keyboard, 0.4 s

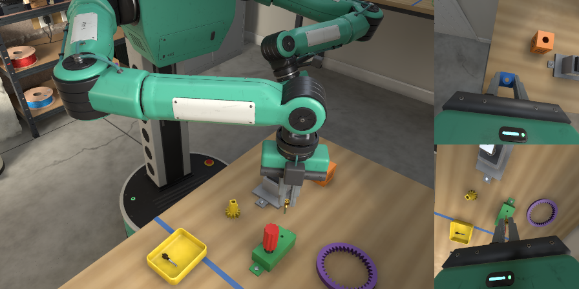R 134 500 470, 1 100 0, 99 -1 -14, 9. L 237 553 819, 37 86 -34, -69 0 -73, 29. Base. Camera 630, 0 62 79, 100 0 0

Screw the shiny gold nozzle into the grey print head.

R> d6 r21 w75 q41 x3 L> x9
